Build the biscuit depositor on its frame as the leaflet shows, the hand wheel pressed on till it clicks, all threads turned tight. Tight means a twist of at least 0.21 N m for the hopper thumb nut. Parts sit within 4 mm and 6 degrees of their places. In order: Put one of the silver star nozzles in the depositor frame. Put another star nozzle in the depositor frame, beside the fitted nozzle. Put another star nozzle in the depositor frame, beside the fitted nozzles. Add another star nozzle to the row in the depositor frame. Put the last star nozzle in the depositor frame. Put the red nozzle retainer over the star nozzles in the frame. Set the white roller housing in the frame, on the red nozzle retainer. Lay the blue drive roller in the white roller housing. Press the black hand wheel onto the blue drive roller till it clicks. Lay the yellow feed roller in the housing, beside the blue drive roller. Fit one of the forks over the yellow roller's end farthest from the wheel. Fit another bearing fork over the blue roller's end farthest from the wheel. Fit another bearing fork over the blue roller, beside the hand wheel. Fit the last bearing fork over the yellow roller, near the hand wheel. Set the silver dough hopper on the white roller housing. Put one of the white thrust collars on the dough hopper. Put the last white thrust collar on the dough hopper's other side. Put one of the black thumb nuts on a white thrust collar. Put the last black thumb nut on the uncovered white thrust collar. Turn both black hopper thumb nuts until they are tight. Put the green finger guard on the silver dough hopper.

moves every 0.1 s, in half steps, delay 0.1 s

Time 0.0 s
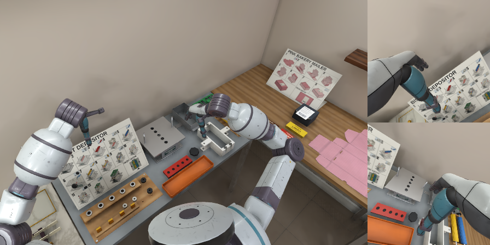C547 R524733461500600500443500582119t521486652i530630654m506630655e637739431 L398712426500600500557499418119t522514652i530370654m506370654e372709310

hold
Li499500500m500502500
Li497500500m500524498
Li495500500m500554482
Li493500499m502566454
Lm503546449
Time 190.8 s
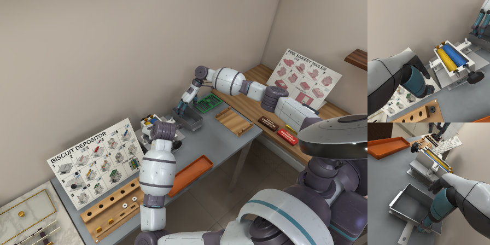C547 R515775534495600505426500433113t521491653i534625655m509625655e624706487 L471751439499600500566501425011t521464653i523419655m508445593e484753323

L448532402
L448532402
L450534402
L451530404
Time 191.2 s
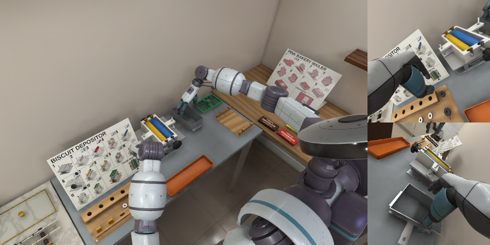C547 R515775534495600505426500433113t521491653i534625655m509625655e624706487 L459759416499600500566500425011t521464653i523419655m508445593e483753292

L449530404
L449532404
L451532404
L451532404
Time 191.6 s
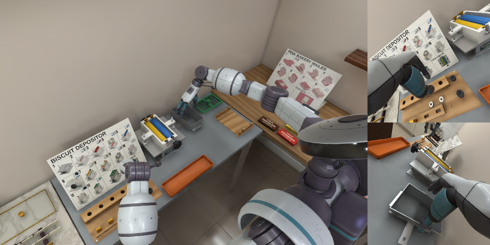C547 R515775534495600505426500433113t521491653i534625655m509625655e624706487 L449765398499600500566500425011t521464653i523419655m508445593e484749274

L448530402
L448530402500500500500
L451532404
L451536406
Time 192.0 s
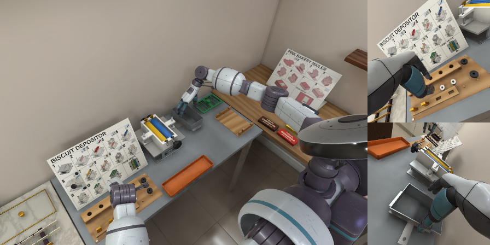C547 R515775534495600505426500433113t521491653i534625655m509625655e624706487 L438771377499600500566500425011t521464653i523419655m508445593e487741252

L456552417
L465566434
L481564462
L492550487
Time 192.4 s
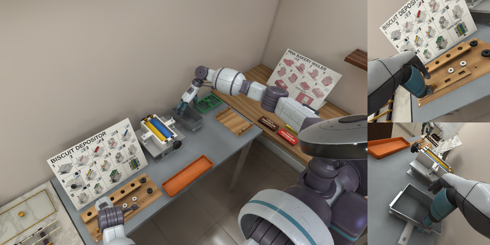C547 R515775534495600505426500433113t521491653i534625655m509625655e624706487 L430783361500600500566500425011t521464653i523419655m508445593e493734237

L500530498
hold
hold
hold
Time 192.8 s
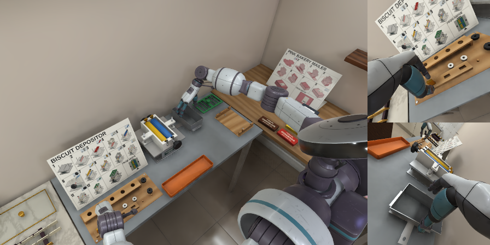C547 R515775534495600505426500433113t521491653i534625655m509625655e624706487 L429788360500600500566500425011t521464653i523419655m508445593e495736237

Lt500499500i500502500
Lt500496500i501505500
hold
Lt500496500i501505500
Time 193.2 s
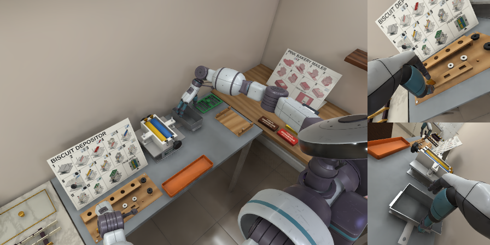C547 R515775534495600505426500433113t521491653i534625655m509625655e623706487 L429788360499600500566500425006t522461653i524423655m508445593e495736237

Lt500497500i500505500
Lt500497500i500505500
Lt499497500i500505500
Lt500496500i501505500
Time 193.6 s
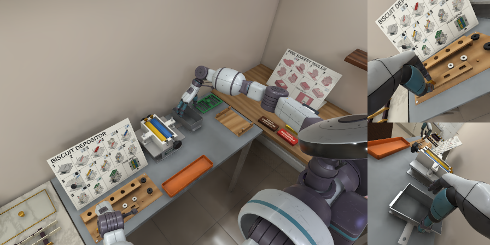C547 R515775534495600505426500433113t521491653i534625655m509625655e624706487 L429788360499600500566500425000t522458653i524429655m508445593e495736237

Lt500496500i501506500
Lt500499500i500502499
Lt500497499i500505498m500500499
Lt501493498i501508497m500501496
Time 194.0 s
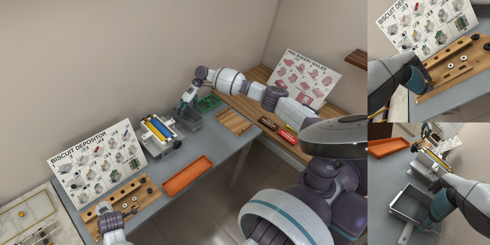C547 R515775534495600505426500433113t521491653i534625655m509625655e624706487 L429788360499600500566500425000t521457654i524431655m508445593e495736237

Lt501491497i502509497
Lm500500496
L500496502t501490497i502510497m501500496
L502474502i501510497m501500496
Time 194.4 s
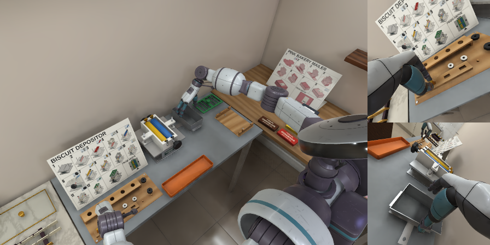C547 R515775534495600505426500433113t521491653i534625655m509625655e623706487 L429788360499600500566500425000t522456653i525432655m508446588e495736237

L505448507m500500496
L515426524
L533422546m500500496
L546438568
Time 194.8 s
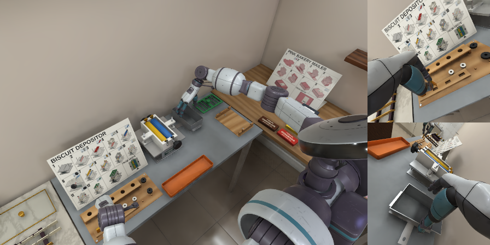C547 R515775534495600505426500433113t521491653i534625655m509625655e623706487 L432776364499600500566501425000t521456653i525432655m509446583e492733237

L554458583m500499497
L559472589
L561474591
L563474590
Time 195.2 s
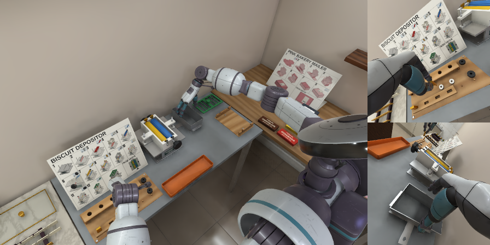C547 R515775534495600505426500433113t521491653i534625655m509625655e623706487 L444768381499600499566500425000t521456653i525432655m509445580e487739250

L563474590
L561476591
L561476591
L563474590
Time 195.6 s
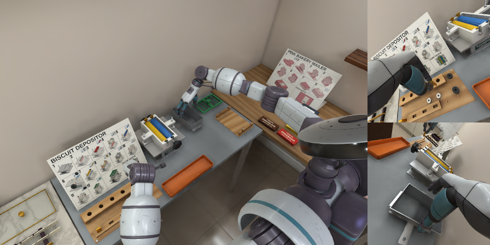C547 R515775534495600505426500433113t521491653i534625655m509625655e623706487 L457762400499600500566500425000t521456653i525432655m509445580e484748271

L563474590
L561476591
L561476591
L561476591t503491498m500499499
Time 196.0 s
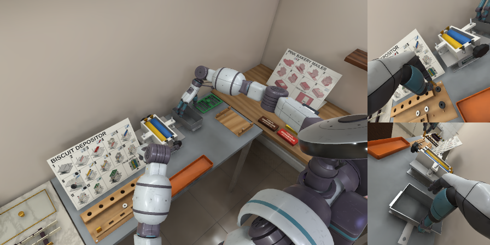C547 R515775534495600505426500433113t521491653i534625655m509625655e623706487 L472756422499600500566500425000t521456653i525432655m509445580e484755301

L561476591
L559478591
L557480593500498502500
L553484596502496502500
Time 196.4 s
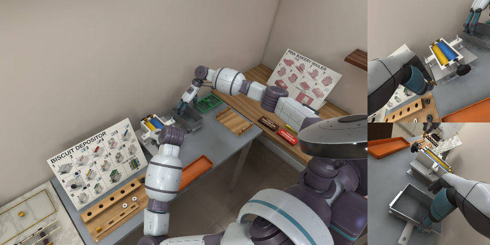C547 R515775534495600505426500433113t521491653i534625655m509625655e623706487 L483752439499600499566500425000t521455653i525432655m509444579e486756319

L550488598502494502500
L544494599505492503500e525490597
L537498594505492503500e526488585
L525512567503494504500
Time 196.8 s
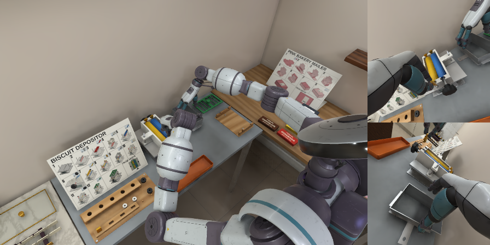C547 R515775534495600505426500433113t521491653i534625655m509625655e624706487 L493750461498600501570502429000t521455653i525432655m509444579e491754342

L513518539502496502500
L504518514
hold
hold
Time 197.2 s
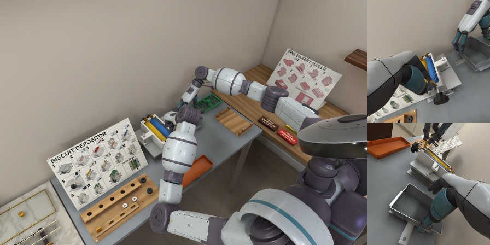C547 R515775534495600505426500433113t521491653i534625655m509625655e624706487 L496753468497600501572503431000t521455653i525432655m509444579e496754350

hold
L498502502497498496500
L497504505495494493500
L495502505493494491500
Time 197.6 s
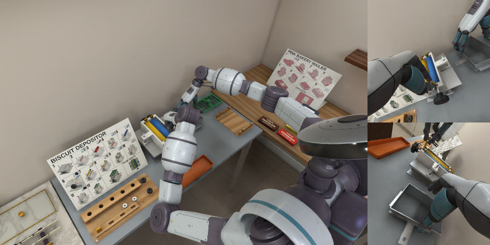C547 R515775534495600505426500433113t521491653i534625655m509625655e624706487 L495753468499600500573501431000t521455653i525432655m509444579e496754350

L496502503493496491500
L498502502
L498504500
L500506498
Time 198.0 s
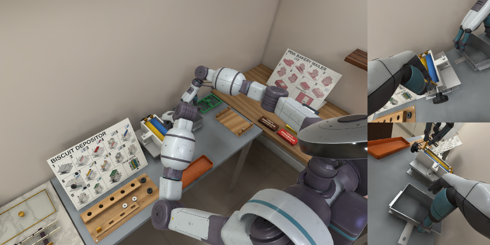C547 R515775534495600505426500433113t521491653i534625655m509625655e624706487 L495754469504600497574495433000t521455653i525432655m509444579e497753353

L500506498
L500508500
L500508502
hold
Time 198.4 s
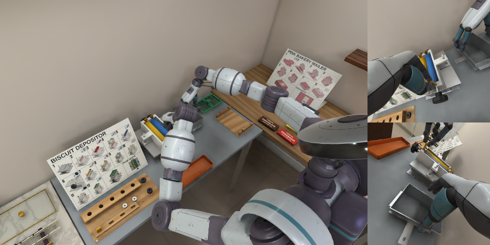C547 R515775534495600505426500433113t521491653i534625655m509625655e624706487 L495756469504600497575495433000t521455653i525432655m509444579e497754353

L500500500
hold
hold
L500512500
L500526500
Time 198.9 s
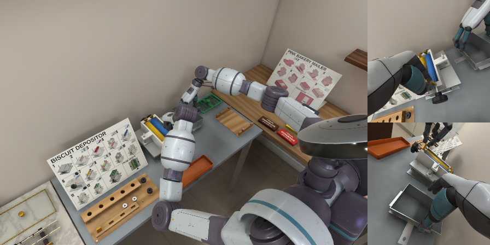C547 R515775534495600505426500433113t521491653i534625655m509625655e624706487 L495756469504600497574495433000t521455653i525432655m509444579e497754353

L500530498
L500524498
L500512500
hold
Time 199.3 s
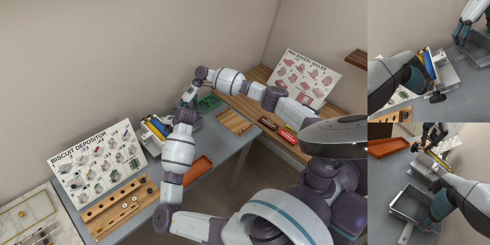C547 R515775534495600505426500433113t521491653i534625655m509625655e624706487 L495762469504600497575495433000t521455653i525432655m509444579e498756351

Lt504491497
hold
Lt503493498i501507498
Lt500498499i500502499
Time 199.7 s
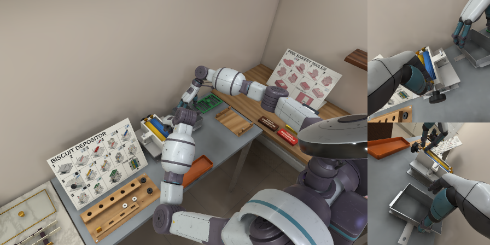C547 R515775534495600505426500433113t521491653i534625655m509625655e624706487 L495762469504600497574495433000t522455653i525432655m509444579e498756350

Lt499500500i500500499
Lt500501500i500499500
Lt500501500
Lt500501500i500499500
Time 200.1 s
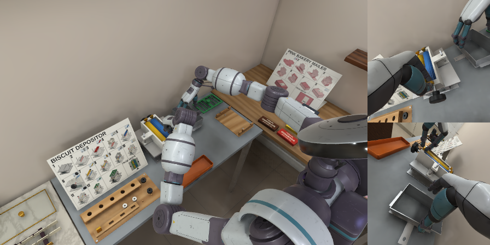C547 R515775534495600505426500433113t521491653i534625655m509625655e624706487 L495762469504600497574495433000t521457653i524430655m509444579e498756350

Lt500503500i500497500
Lt500506500i499491499m500502503
Lt500508500i498490499m500501504
Li499492500m500501509
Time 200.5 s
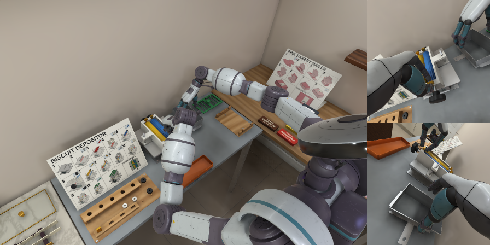C547 R515775534495600505426500433113t521491653i534625655m509625655e624706487 L495762469504600497574495433006t521461653i524425655m509445581e498756350

Lt501502500m500499506
Li500499500m500500504
L500496500m500500503
L498476498m500500503
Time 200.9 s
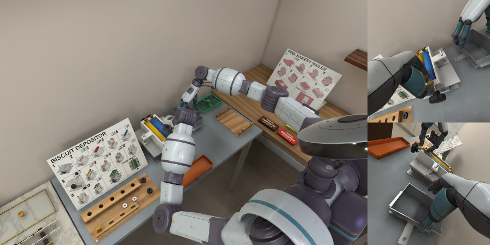C547 R515775534495600505426500433113t521491653i534625655m509625655e624706487 L495762469504600497574495433012t521465653i523419655m509445588e498756350

L495452493m500500503
L482440470m500500503e473478494
L466448444
L451476424500502500500m500500502
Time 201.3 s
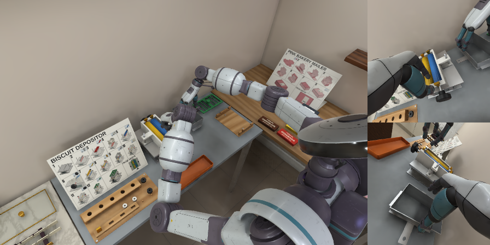C547 R515775534495600505426500433113t521491653i534625655m509625655e624706487 L491751463503600497575496433012t522465653i523419655m509445592e493753349

L442504413
L439520409500502500500
L441522411500504500500
L444524413e476504396
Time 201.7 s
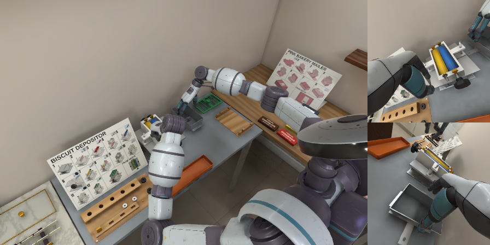C547 R515775534495600505426500433113t521491653i534625655m509625655e624706487 L480752446503600498573496432012t522465653i523419655m509445593e489755334

L443524411500502500500
L441522411500502502500
L441524411500502502500
L443522411500502500500
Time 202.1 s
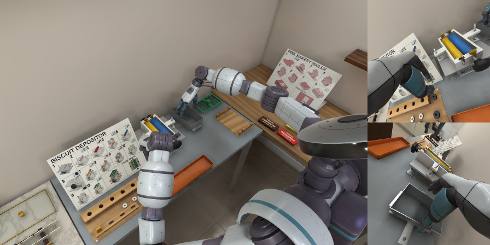C547 R515775534495600505426500433113t521491653i534625655m509625655e624706487 L468757427502600498572497431012t522465653i523419655m509445593e485756311

L443522411500502500500
L443522411500502500500
L443524411500504500500
L441524411e500468393
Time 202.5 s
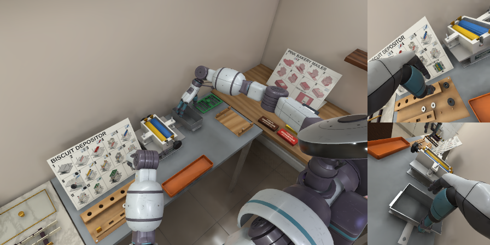C547 R515775534495600505426500433113t521491653i534625655m509625655e624706487 L454763406501600498570498429012t522465653i523419655m509445593e484752283

L441524411500502502500
L443522411502502502500
L445524411502502500500
L443524411500502500500
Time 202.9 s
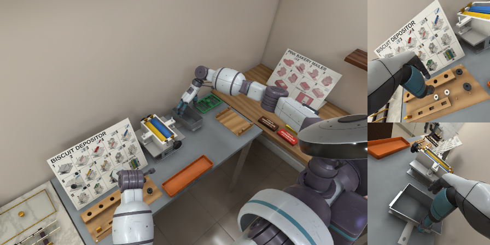C547 R515775534495600505426500433113t521491653i534625655m509625655e624706487 L443767389501600499569499427012t522465653i523419655m509445593e485746266

L441524411500502500500
L441522411500502502500
L443522411500502502500
L443524411
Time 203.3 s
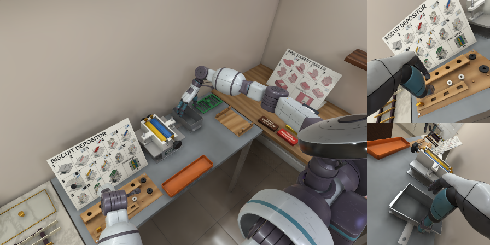C547 R515775534495600505426500433113t521491653i534625655m509625655e624706487 L431772370500600499567500426012t522465653i523419655m509445593e488737247

L446528415500502500500
L454546428502504500500
L464562442
L479562466
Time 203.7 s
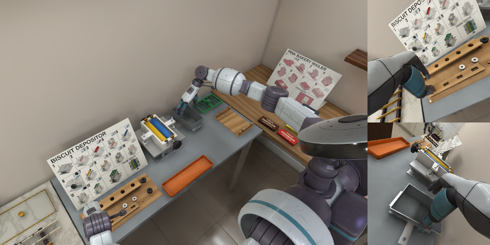C547 R515775534495600505426500433113t521491653i534625655m509625655e624706487 L419782352500600501566500425012t522465653i523419655m509445593e494730233

L490546489
L500526498498500502500
hold
hold
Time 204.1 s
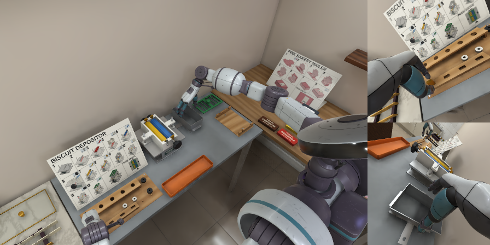C547 R515775534495600505426500433113t521491653i534625655m509625655e624706487 L418788350500600500566501425012t522465653i523419655m509445593e495732233

L500500500
Lt500499500
Lt500496500i500504500
hold
Lt499496500i500504500
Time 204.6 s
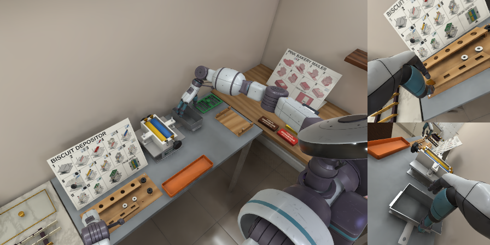C547 R515775534495600505426500433113t521491653i534625655m509625655e624706487 L418788350499600500566501425010t522463653i523420655m509445593e495732233

Lt500497500i501504500
Lt500497500i501504500
Lt500497500i500504500
Lt500497500i500504500
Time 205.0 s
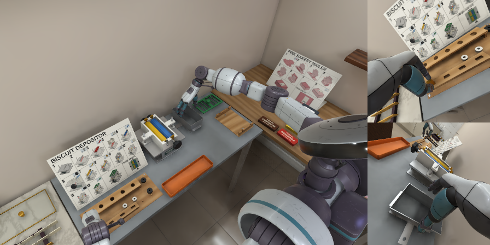C547 R515775534495600505426500433113t521491653i534625655m509625655e624706487 L418788350499600500566501425003t521459653i524425655m509445593e495732233

Lt500496500i500504500
Li501504500
Lt500496500i500501500
Lt500498499i500503499m500500499
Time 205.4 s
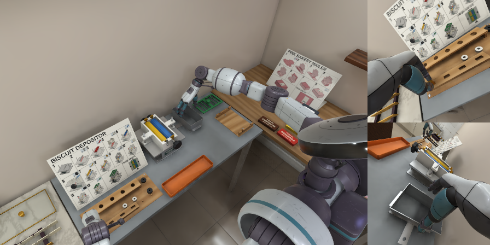C547 R515775534495600505426500433113t521491653i534625655m509625655e624706487 L418788350499600500566501425000t522456653i524429655m509445593e495732233

Lt500495498i501506498m500500497
Lt501493497i502510496m500501496
Li502509497m500500496
Lt501492498m500500496
